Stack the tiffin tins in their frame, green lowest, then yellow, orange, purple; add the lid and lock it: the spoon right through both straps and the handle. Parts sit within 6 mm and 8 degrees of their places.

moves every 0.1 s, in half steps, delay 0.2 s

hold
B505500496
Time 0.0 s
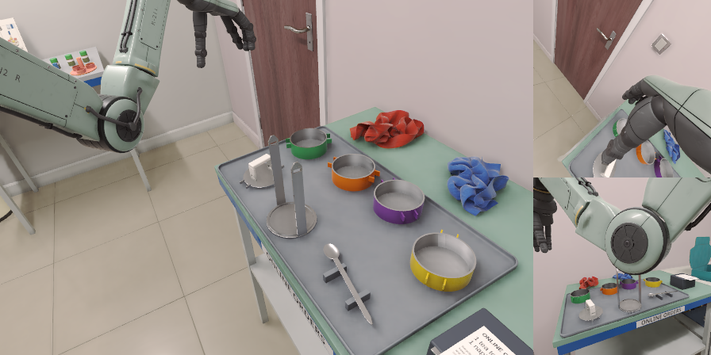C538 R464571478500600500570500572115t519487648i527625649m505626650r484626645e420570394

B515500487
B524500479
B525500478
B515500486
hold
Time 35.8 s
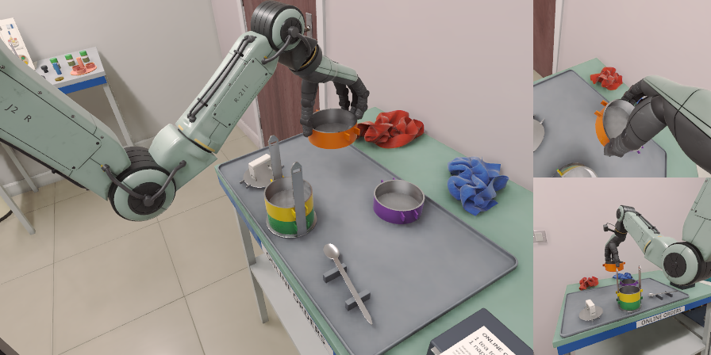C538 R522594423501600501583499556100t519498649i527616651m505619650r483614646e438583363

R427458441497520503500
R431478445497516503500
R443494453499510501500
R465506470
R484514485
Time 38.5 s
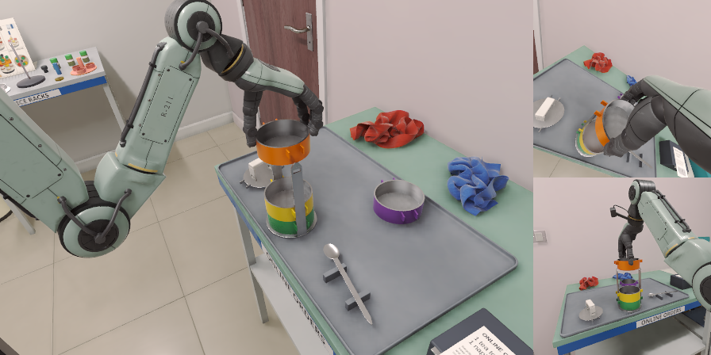C538 R497589403499600501593500536100t520498649i527616651m505619650r484614645e419590353

R500526500
R500524500
R500514500
R500504500501500499500
hold
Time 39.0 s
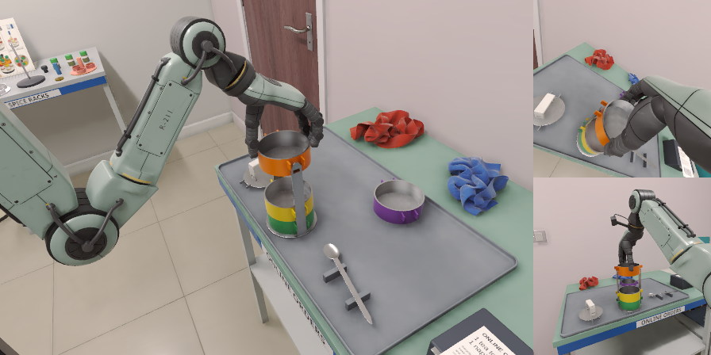C538 R497595403499600500593501536100t520498649i527616651m505619650r484614645e415591350

hold
R499516499
R499534499m501491500r501495501
R500556500
R499570501500500500500
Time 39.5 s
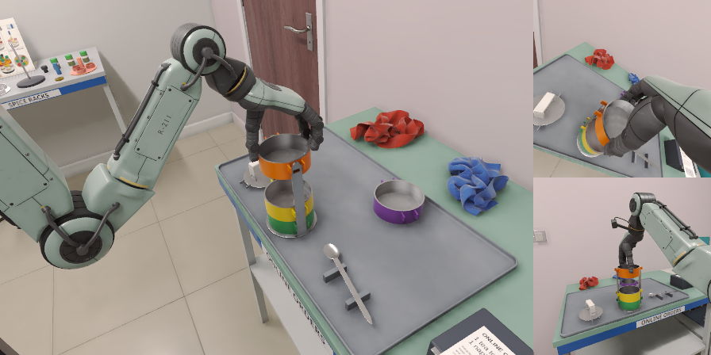C538 R497598403500600501593500536100t520498649i527616651m505619650r484614645e414592349

R497564500
R499548499t500528500r500496500
R500532500
R500520500
R500512500
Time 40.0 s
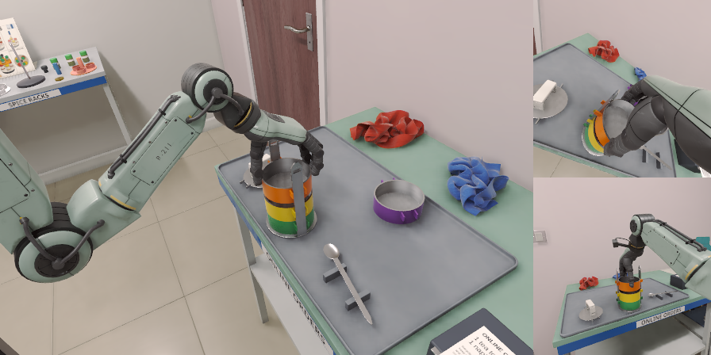C538 R496614403499600501593500536100t520498649i527616651m505619650r484614646e406593344

R500508500
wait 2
Rt500521501i499489501m500493500
R500498500t500507501i500496501m500498500r500499500
Rt500499500i500501500m500501500r500501500
hold
R500498500i500501500m500501500r500501500
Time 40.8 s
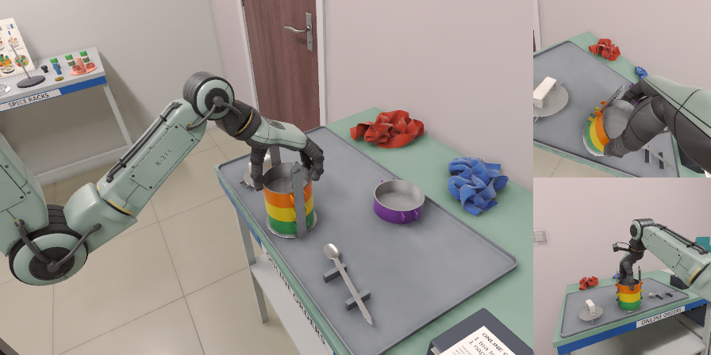C538 R496616403500600501593500536101t520498649i527616651m505619650r484614646e405593343

Rt500500501m500501500r500502500
Rt500498500i500500501m500503500r500503500
Rt500493499i500506499m500505500r500508500
Rr500508500
Ri500504499m500502500
R503488500m500499500
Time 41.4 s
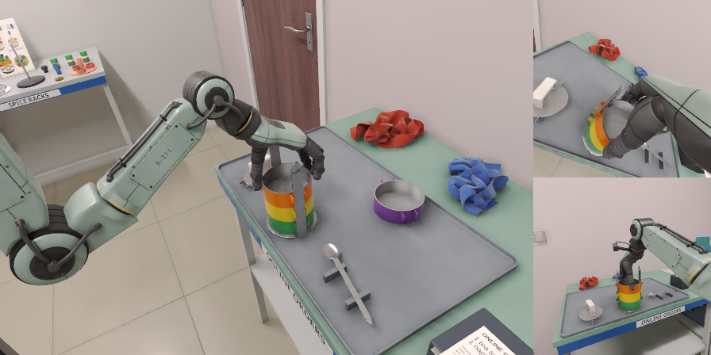C538 R496616403500600501593500536110t520493649i528620651m505623650r483619646e405593343

R508468500m500499500
R534458501500502500500
R565458503499506501500
R591468504499510501500
R602488504500512500500
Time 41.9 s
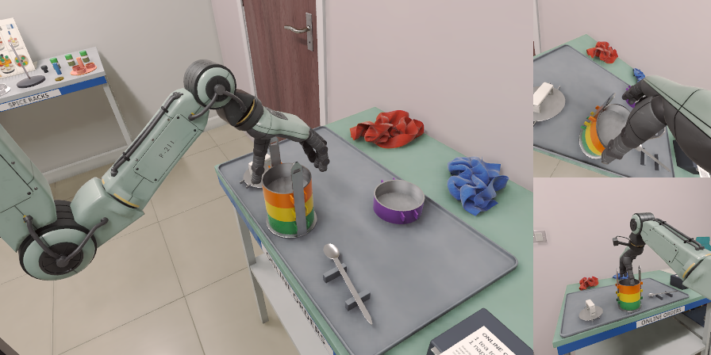C538 R500610403500600501593500536115t520488648i528624649m505624650r483624646e409592346

R604504505499514499500
R602514504499514499500
R602524504500514497500
R599532504500514497500
R596538504500514497500
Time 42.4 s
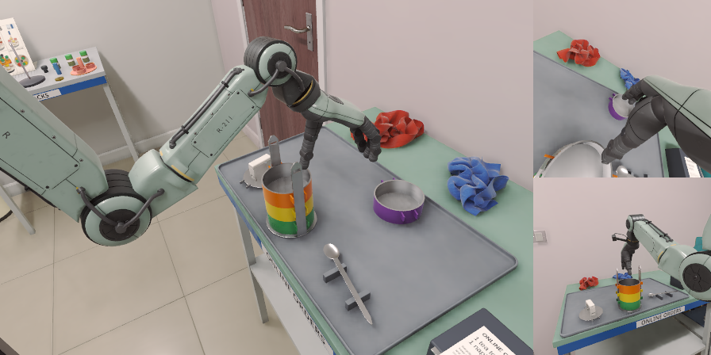C538 R527608404498600500597501525115t520488648i528624649m505624650r483624646e431587356

R595544503500514497500
R581550503500512497500
R565550503500508497500
R541542502501504496500
R520530502501502496500
